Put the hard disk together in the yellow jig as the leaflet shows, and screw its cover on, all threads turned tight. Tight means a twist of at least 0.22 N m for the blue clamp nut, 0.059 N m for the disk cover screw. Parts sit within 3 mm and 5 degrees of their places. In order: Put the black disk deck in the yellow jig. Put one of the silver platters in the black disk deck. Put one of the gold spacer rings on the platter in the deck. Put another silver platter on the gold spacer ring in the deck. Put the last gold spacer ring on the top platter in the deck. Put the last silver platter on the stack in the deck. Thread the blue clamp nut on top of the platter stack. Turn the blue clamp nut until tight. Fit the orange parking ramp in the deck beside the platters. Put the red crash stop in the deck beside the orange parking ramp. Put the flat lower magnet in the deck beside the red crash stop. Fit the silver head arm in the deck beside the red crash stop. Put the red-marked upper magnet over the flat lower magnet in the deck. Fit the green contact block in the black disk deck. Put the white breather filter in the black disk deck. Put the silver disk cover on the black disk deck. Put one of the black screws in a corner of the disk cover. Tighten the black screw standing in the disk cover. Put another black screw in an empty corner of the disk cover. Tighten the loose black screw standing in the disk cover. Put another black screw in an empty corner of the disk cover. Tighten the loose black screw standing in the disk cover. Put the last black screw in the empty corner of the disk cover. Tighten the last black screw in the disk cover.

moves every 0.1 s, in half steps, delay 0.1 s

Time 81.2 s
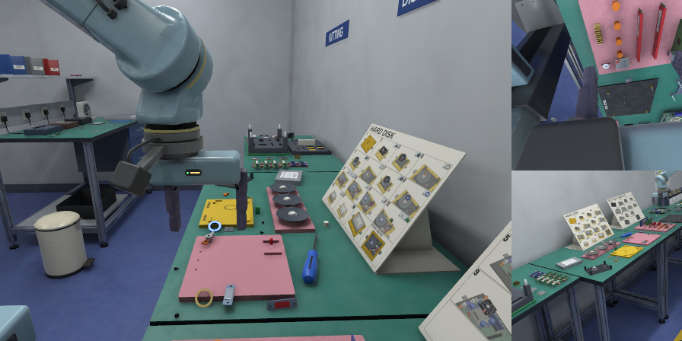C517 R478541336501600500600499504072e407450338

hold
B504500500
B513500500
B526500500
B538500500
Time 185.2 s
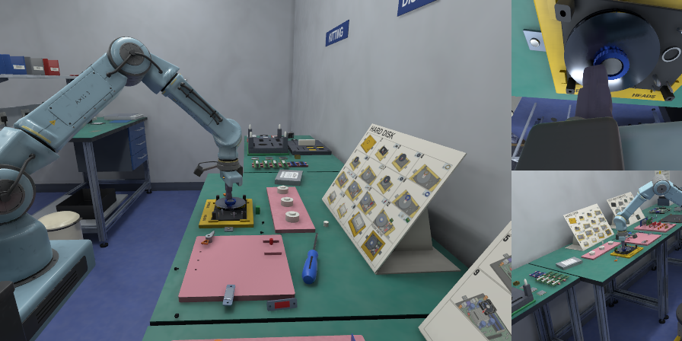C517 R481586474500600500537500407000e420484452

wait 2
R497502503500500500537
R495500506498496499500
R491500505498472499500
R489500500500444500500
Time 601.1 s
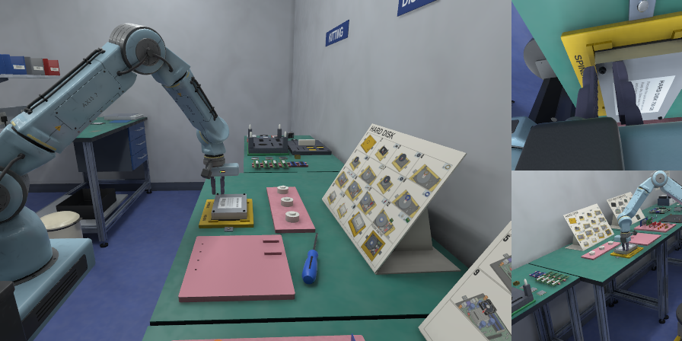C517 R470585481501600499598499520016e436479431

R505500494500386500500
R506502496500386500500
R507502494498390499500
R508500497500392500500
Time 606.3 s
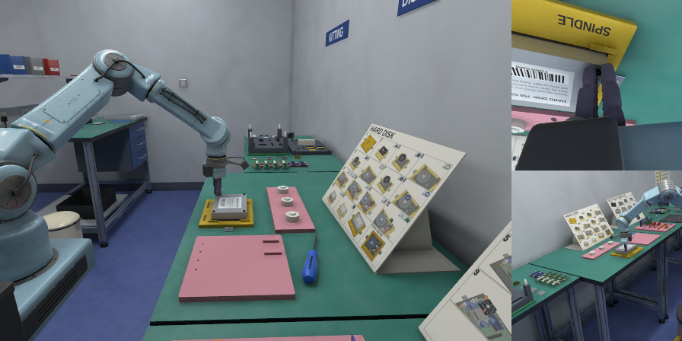C517 R472585481501600499454501589005e403491467

hold
hold
R499500497501498498510
R502498496501494498500
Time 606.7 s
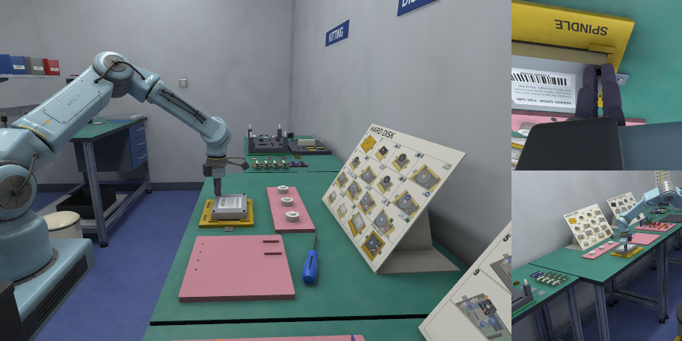C517 R471585481501600499460501592005e402492468

R504496495500470500500e514482482
R506498496500440500500
R506498501500414500500
R504500506500396500500
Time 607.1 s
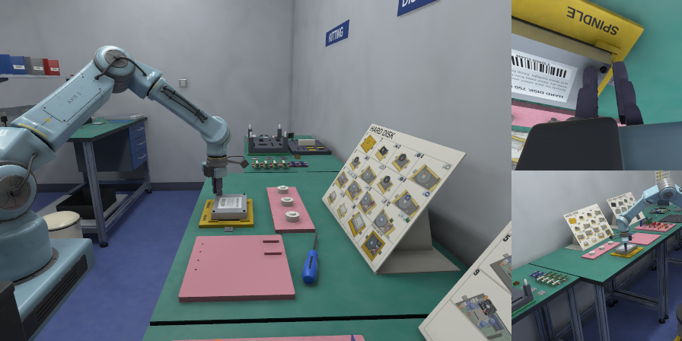C517 R472584480502600500434502575016e405489465

R504500506500386500500
R502498505500386500500
R500498509500386500500
R500498509500386500500
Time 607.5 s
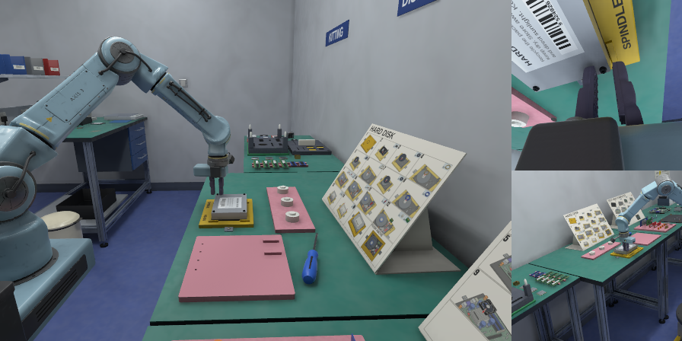C517 R473584481502600500400502501016e411484458

R499500508500384500500
R496500505500386500500
R494500504500386500500e532488464
R494498504500386500500
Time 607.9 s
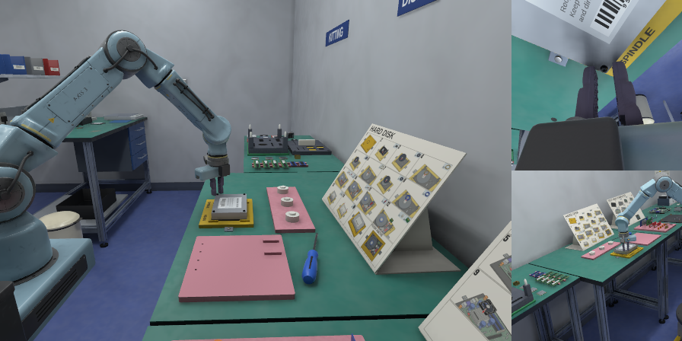C517 R472585483502600500435501424016e418480451

R494498504498388499500
R493500501498388499500
R494500499500386500500
R493500497500386500500
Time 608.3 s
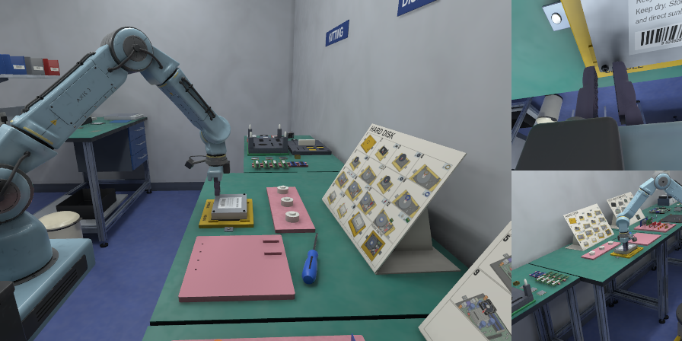C517 R471585483501600500515500401016e424479444

R493500497498384499500
R495500496498386499500
R496500494500388500500e532500464
R496502494500386500500
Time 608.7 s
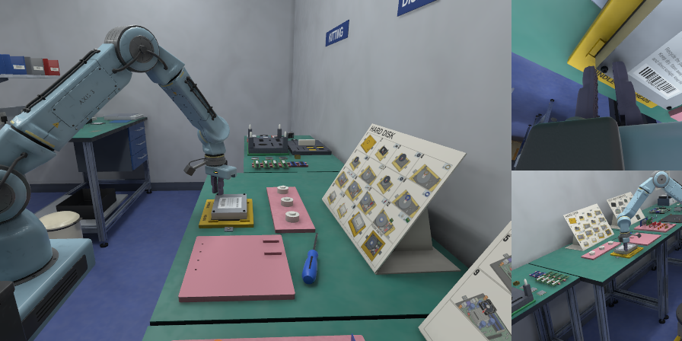C517 R470585482501600499585499448016e430478438

R499502493500386500500
R499500493500386500500
R501500492500388500500
R503500493500386500500
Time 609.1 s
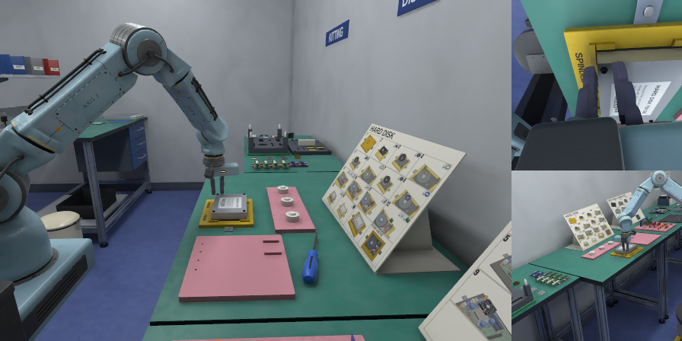C517 R469585481501600499595499530016e436479431

R505502494498386499500
R507502494499388497500
R506500496500388500500
R508500497500392500500
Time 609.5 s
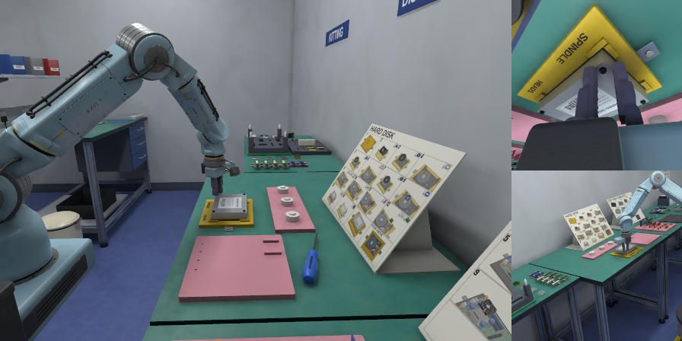C517 R470585480502600499539500592016e442481425

R507502499500404500500e527518473
R504502500500416500500
R504502500500438500500
R501502503500460500500
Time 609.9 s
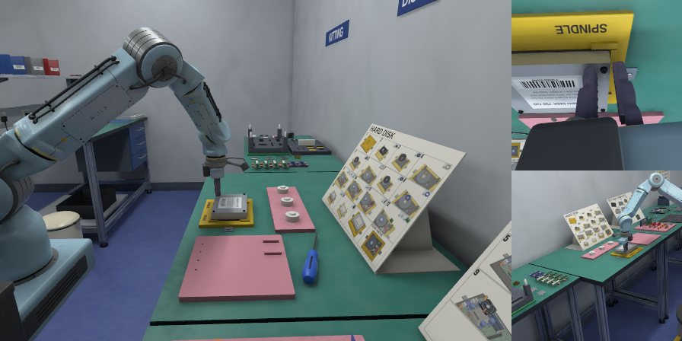C517 R472586479502600500471501596016e447484419

R501500503500482500500
hold
R500500500500500500500
hold
R500500500500500500495
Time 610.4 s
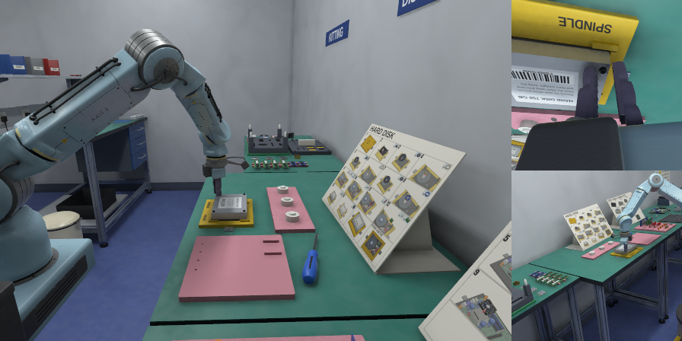C517 R472586480502600500459501591016e449485418

R499500502499500502500
R498500504498500504485
R496502505
hold
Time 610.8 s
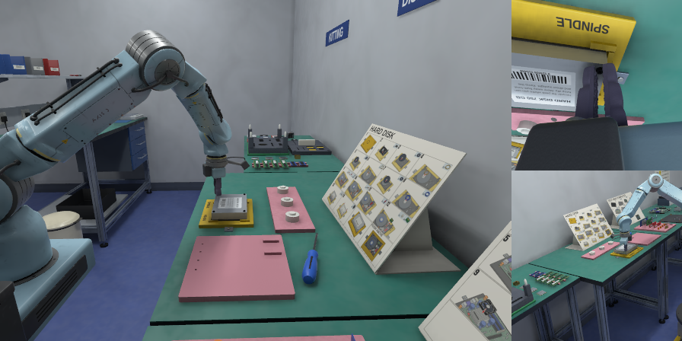C517 R471586480500600499459501591006e449486419

hold
hold
hold
R500502500500504500500
R498502499500526500500
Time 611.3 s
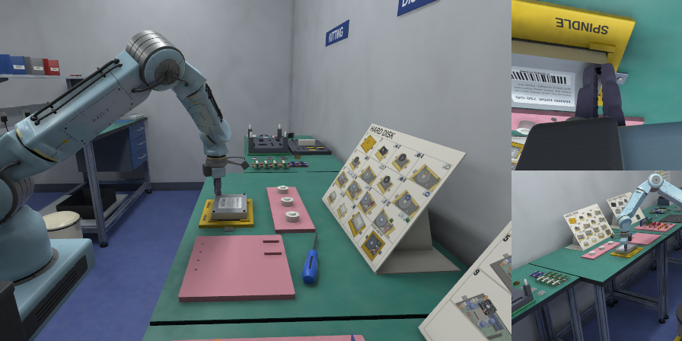C517 R471586480500600499459501591005e449486419

R497504501498554499500
R497504501498582499500
R496504500500600500500
R497504501500610500500
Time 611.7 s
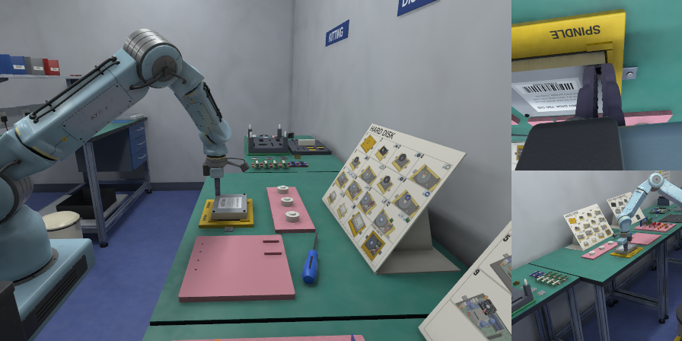C517 R471586480501600499495501600005e446484422

R497504503500612500500e481490522
R497504503500616500500
R497504503500614500500
R498504504498614499500
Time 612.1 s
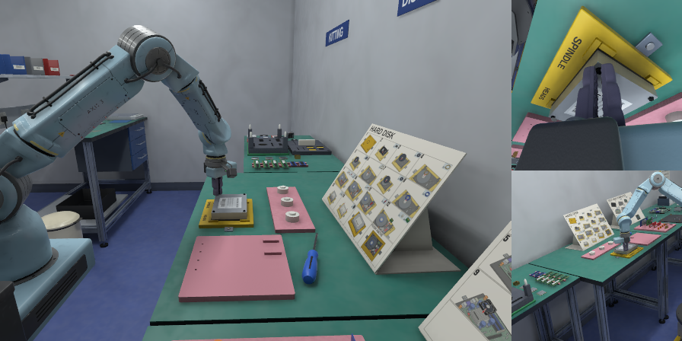C517 R471586480500600499571501570005e442481426

R498504504497614501500
R498504504499616502500
R500504504500616500500
R500504504498616499500
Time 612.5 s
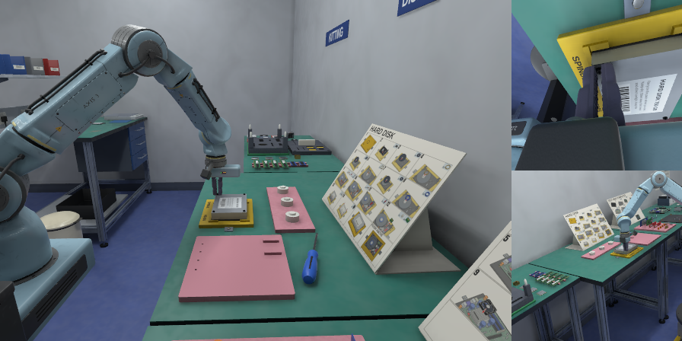C517 R470586481500600499600500492005e436479432

R501504503497616501500
R501504503497614501500
R502504501498616499500
R502504501498616499500e476504529
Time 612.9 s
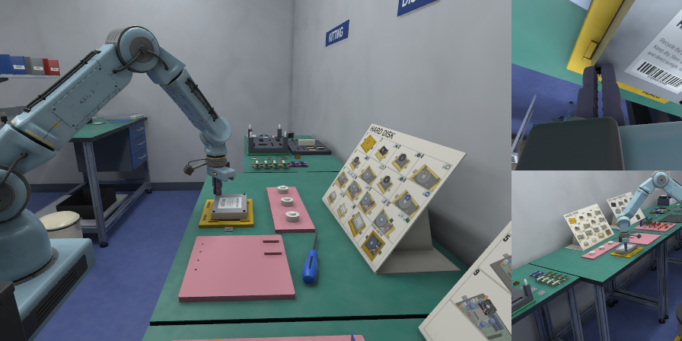C517 R471585482500600500567500425005e429478439

R502504501500616500500
R503504499499616502500
R503504499499616502500
R501504498497616501500
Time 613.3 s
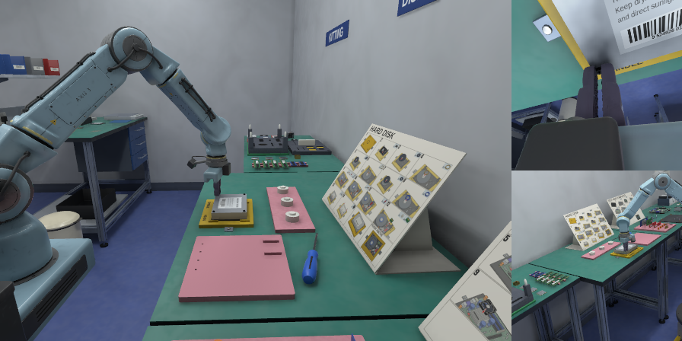C517 R471585482500600500477500403005e423479445

R501504498498614499500
R499506497498616499500
R499506497500616500500
R499506497499614502500
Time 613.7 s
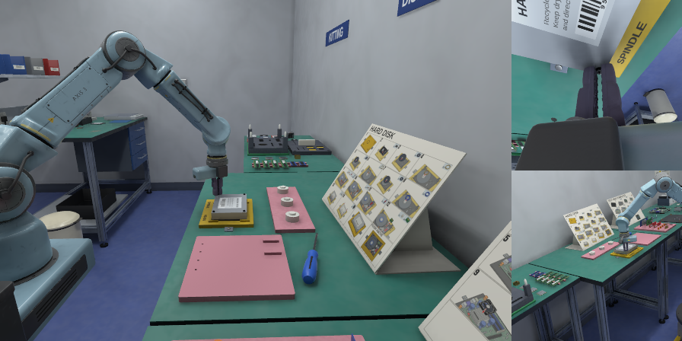C517 R472585482501600500411501455005e416481453

R497506497497614501500
R497506497498616499500e468524536
R497506497498616499500
R496506498498604499500
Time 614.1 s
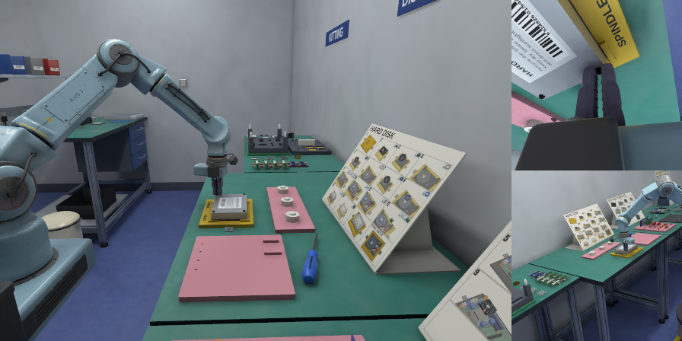C517 R472585481501600499408501538005e409485461

R496506498498588499500
R496506498500566500500
R496506498499544502500
R497506501499522502500
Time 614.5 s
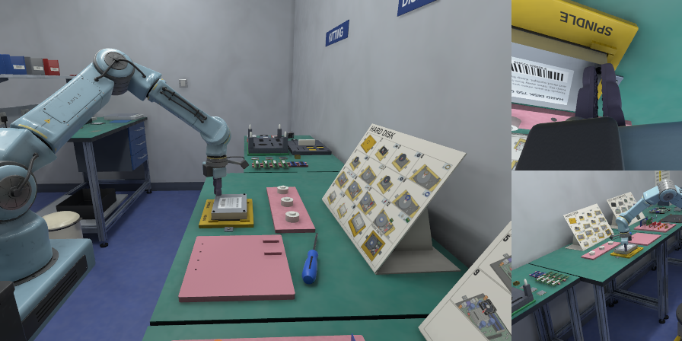C517 R472585481501600499450501587005e403490467

R497506501500508500500
hold
hold
R499502497500500500510
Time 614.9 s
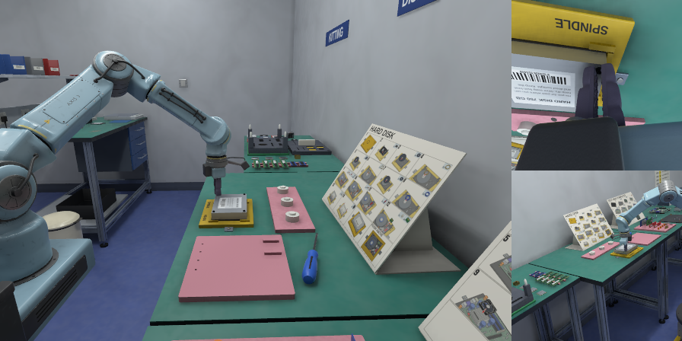C517 R472585481501600499460501591005e402491468

R502500496501494498500
R504496495501470498500
R506496496500442500500
R506498501500414500500
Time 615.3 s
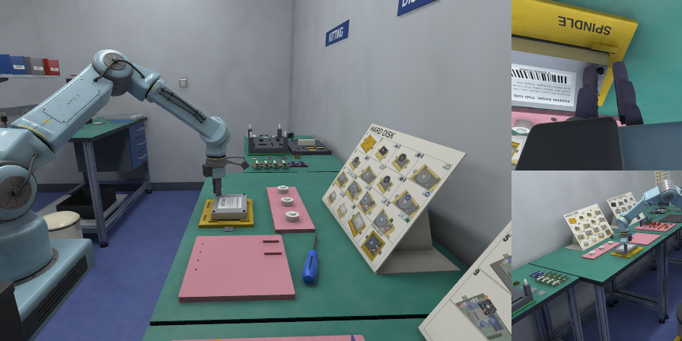C517 R472584480502600500451501587016e403490467

R504500506500396500500
R503498508500386500500e537472462
R503498508500386500500
R501498507500386500500
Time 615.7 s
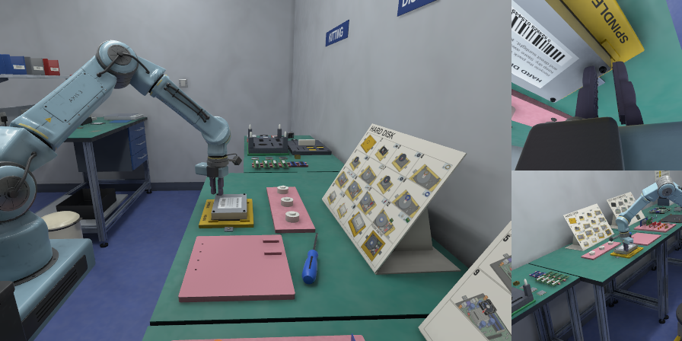C517 R473584481502600500405502532016e410485460

R499500508500386500500
R497500507500386500500
R498500505500386500500
R496500505500386500500
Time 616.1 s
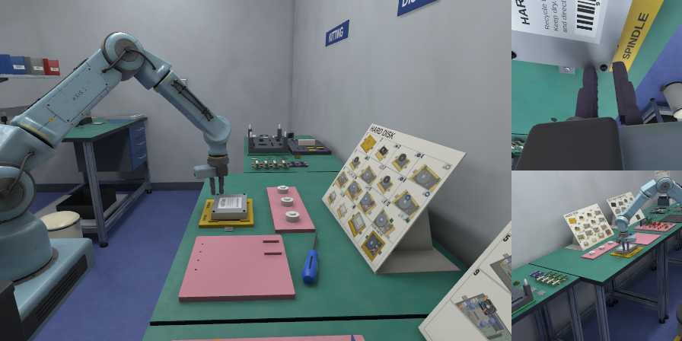C517 R473584482502600500414502449016e416481453

R494498504500386500500
R492498503498386499500
R493500501498386499500e529494465
R493502501500386500500
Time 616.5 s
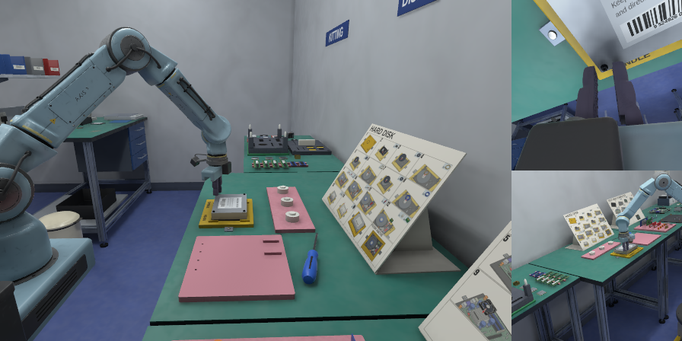C517 R472584483501600500483500401016e422479446

R495500498500386500500
R493500497500386500500
R494500495500386500500
R496500494500386500500
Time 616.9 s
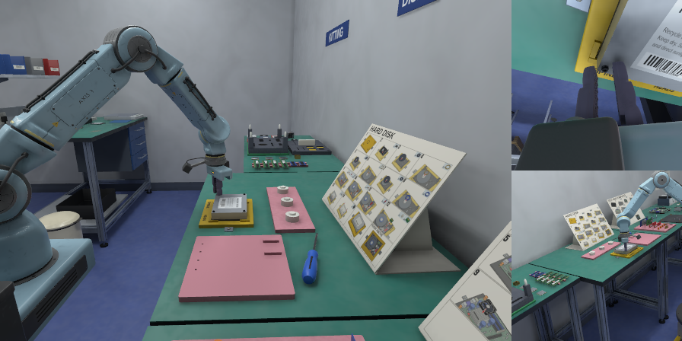C517 R470585483501600500564500423016e429478439

R496500494499384497500
R499500493499386497500
R500500491500386500500
R501502492500386500500
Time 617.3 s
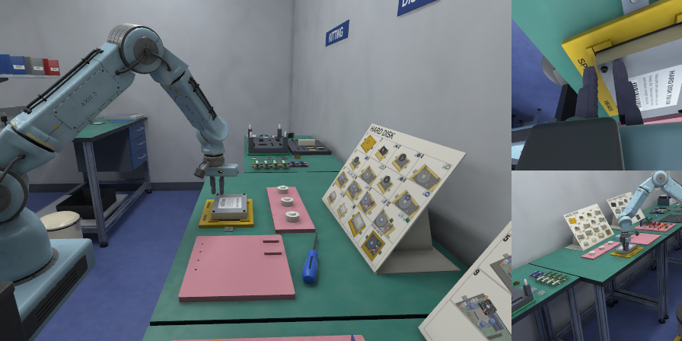C517 R469585481501600499600499499016e434478432

R503502493500386500500
R505500494498386499500
R507500494498386499500e532514468
R506502496500388500500
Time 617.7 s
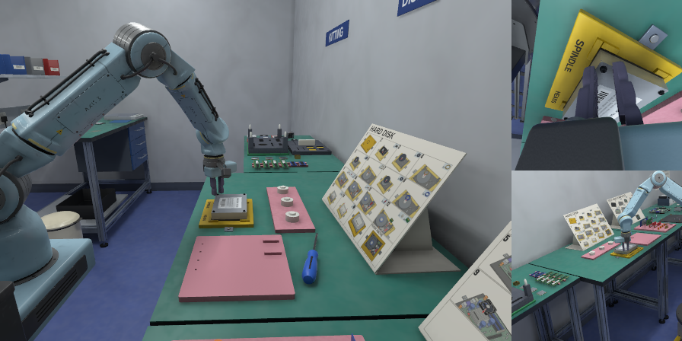C517 R470585480502600499566500575016e440480426

R508502497500392500500
R505502498498402499500
R504500500498416499500
R504502502500440500500
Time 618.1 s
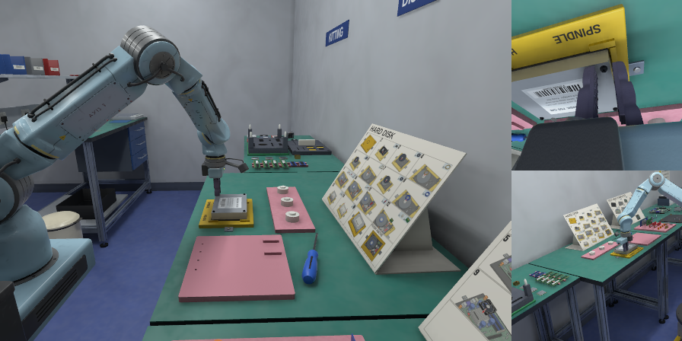C517 R471586479502600499491501600016e446483420

R503502503500462500500
R501502503500480500500
hold
hold
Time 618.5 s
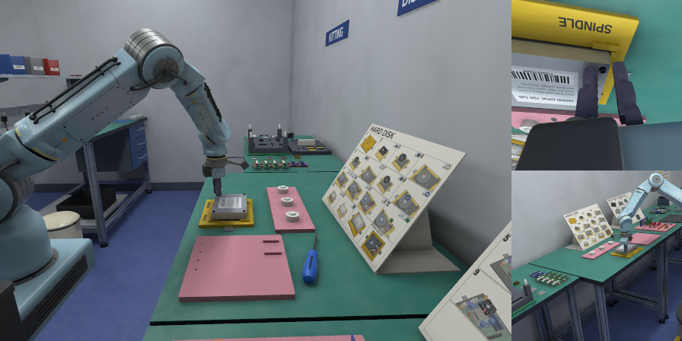C517 R472586480502600499459501591016e448485419

R499500502499502502495
R498500504498502504484
hold
hold
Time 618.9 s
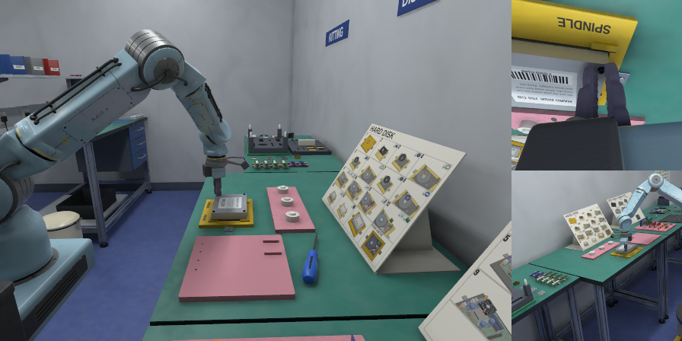C517 R471586480501600499460501591006e448485419

R500500500
hold
hold
R500500500500504500500
R498502499500528500500
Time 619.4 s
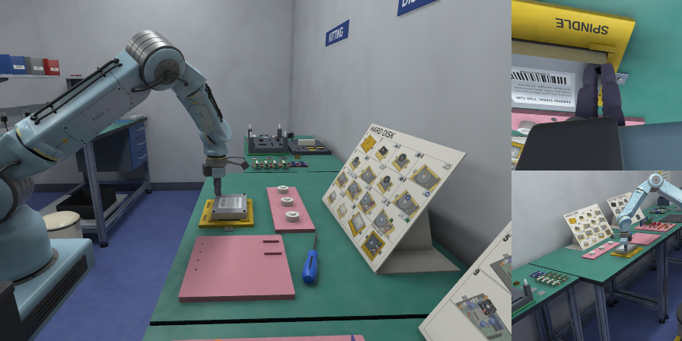C517 R471586480500600499460501592005e449486419

R498502499500556500500
R498502499500584500500
R498502499500602500500e483490519
R497502501498608499500
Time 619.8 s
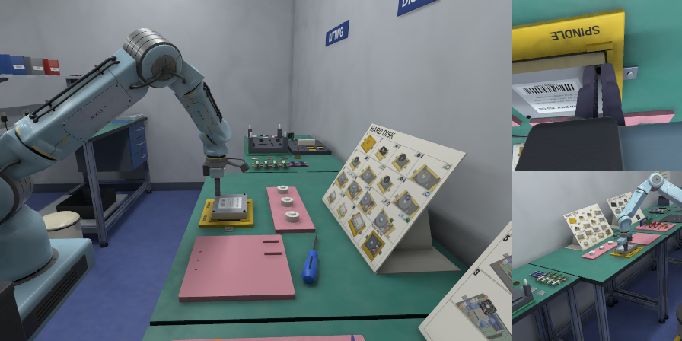C517 R471586480500600499498501600005e446484422

R497502501498614499500
R497502501500614500500
R497502501500614500500
R499502502498614499500
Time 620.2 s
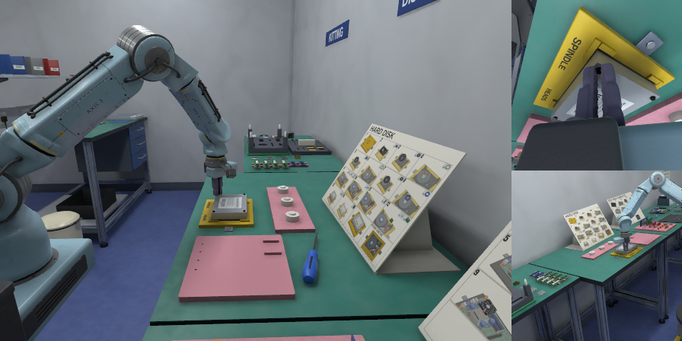C517 R471586480500600499573500568005e441481426

R498502504497614501500
R499502502497614501500e477496527
R501504503498616499500
R501504503498614499500
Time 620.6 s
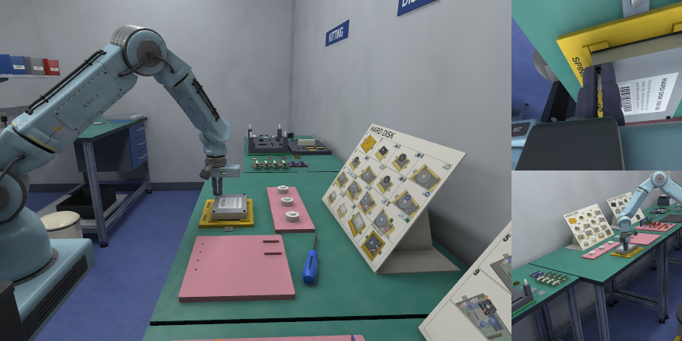C517 R471586481500600499599500489005e435479432

R501502503497614501500
R502504501497612501500
R502504501498614499500
R502504501498614499500
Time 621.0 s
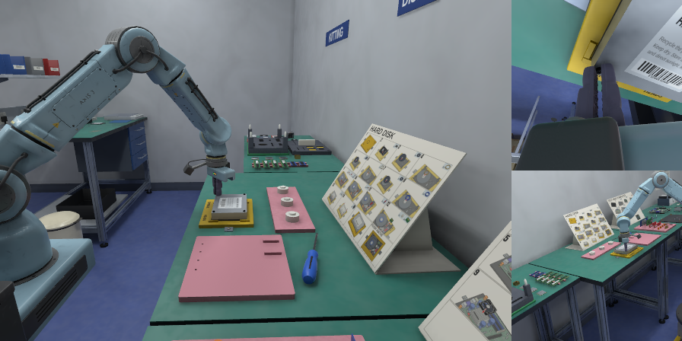C517 R471585481500600500556500417005e429478439

R503504499500614500500
R503504499499614502500
R503504499497614501500e475508531
R501504498497614501500
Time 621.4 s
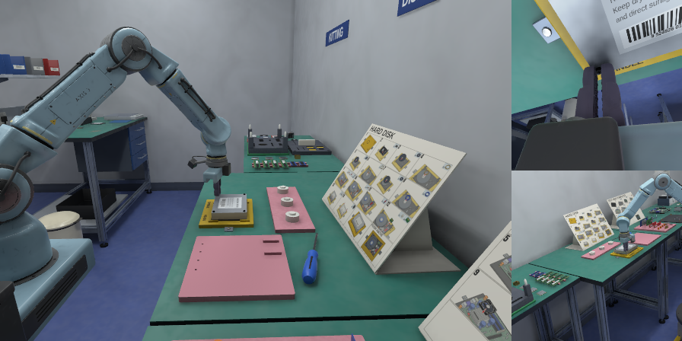C517 R471585482500600500474500404005e422479446

R502504496500614500500
R502504496498614499500
R500504496497614501500
R500504496497614501500
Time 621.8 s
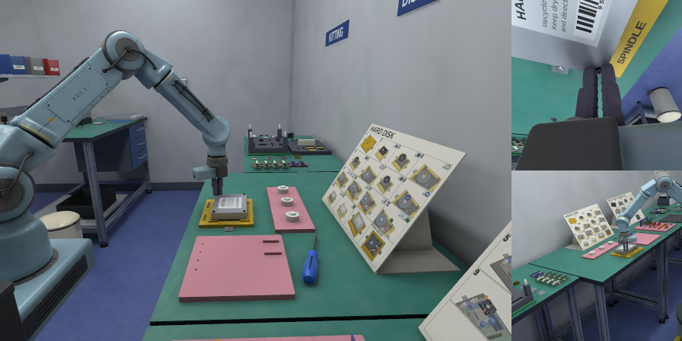C517 R472585481501600500409501457005e416481453

R499504497498614499500
R499504497498616499500
R497504497498612499500
R499504497498600499500e475524531
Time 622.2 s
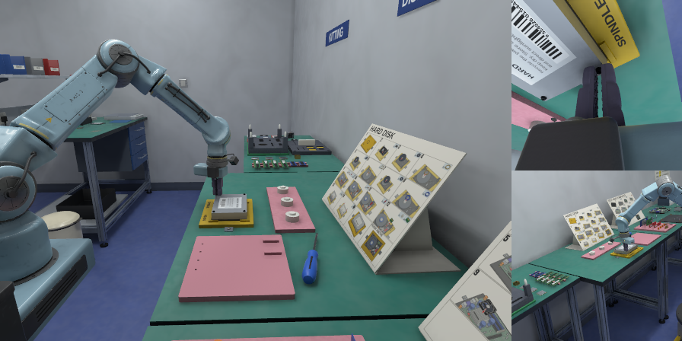C517 R472585481501600499409501541005e409486461

R499504497498586499500
R498504499500564500500
R498504499500538500500
R498504499498518499500
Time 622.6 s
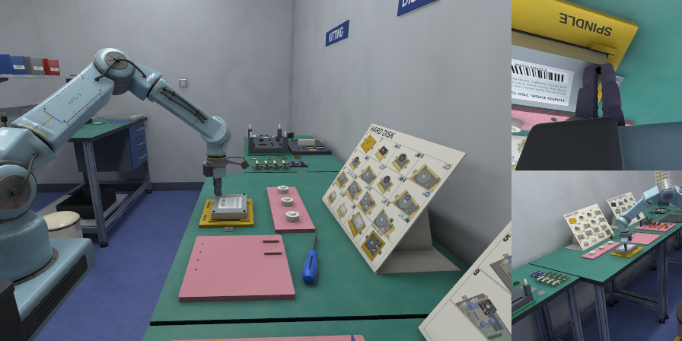C517 R472585481501600500452501588005e404490467

hold
hold
R501502498500500500510
R502500495501494498500
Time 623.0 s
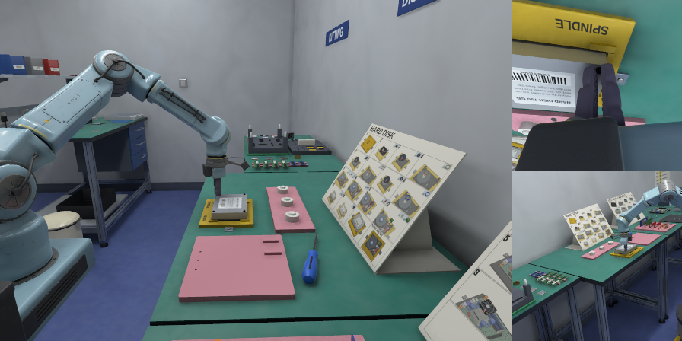C517 R472585481501600499460501592005e403491468

R503498493501474498500
R503498497500448500500
R504500502500424500500
R505500504500408500500
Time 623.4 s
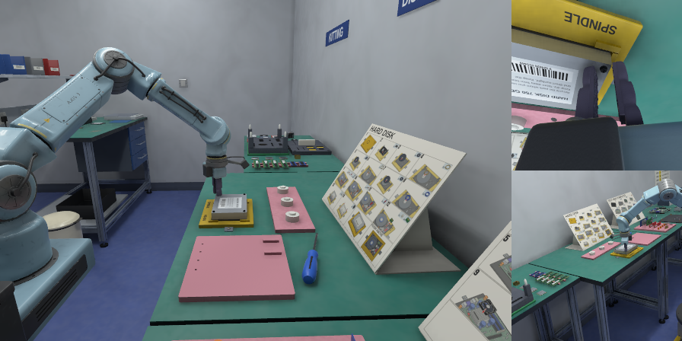C517 R472584480502600500443502582016e404489466

R505498504500400500500
R504498506500400500500
R501500507500400500500
R501500507500400500500
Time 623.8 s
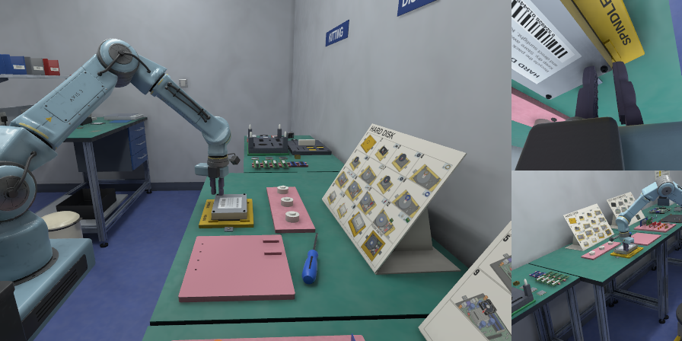C517 R473585481502600500406502533016e410484459

R499500506499402502500
R497500507500404500500e530488467
R498500505500414500500
R497500503498428499500
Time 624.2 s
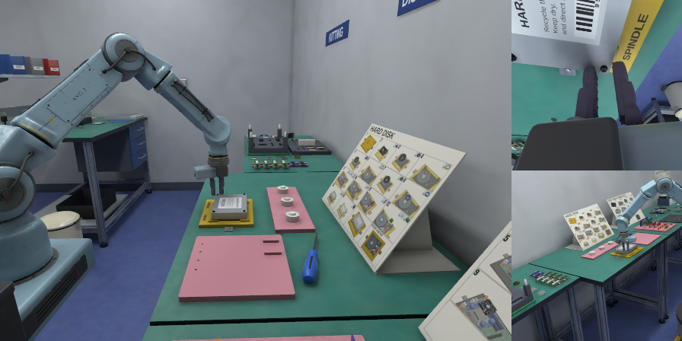C517 R473585482502600500413502451016e417481453

R497500503500448500500
R496502500500468500500
R499502497500486500500
hold
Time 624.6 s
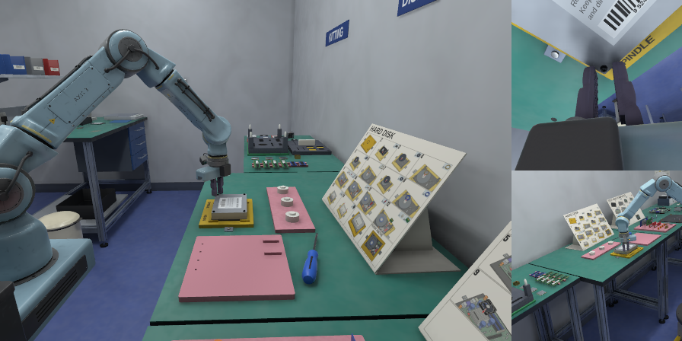C517 R472585483501600500438501421016e420480449

hold
hold
R499500497499500502495
R498502495499500502484
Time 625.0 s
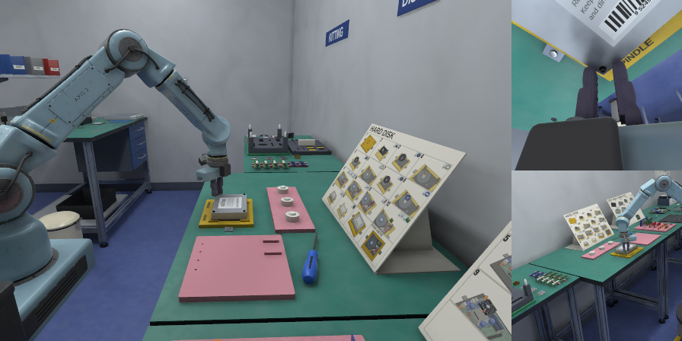C517 R472585482501600500441501419016e420480449

hold
R498500499
R498500499
R498500499500502500500
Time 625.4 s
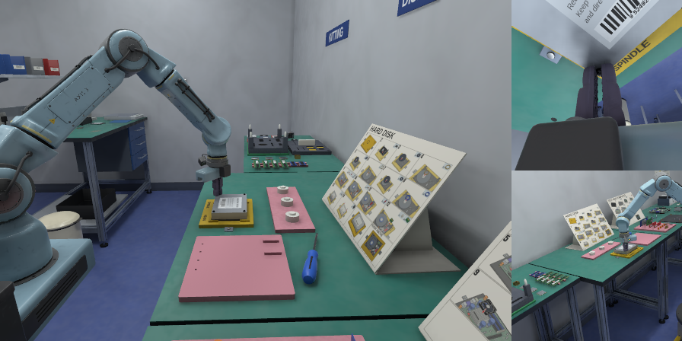C517 R472585482501600500441500419006e420480449

R500500500500514500500
R500502500500528500500
R500502500500542500500
R500502500500550500500
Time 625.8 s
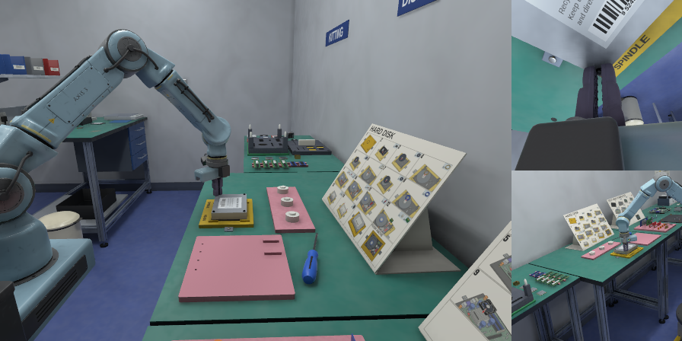C517 R472585482501600500430501429005e419480450

R501502498500556500500
R501502498500556500500
R501502498500556500500
R501502498500556500500
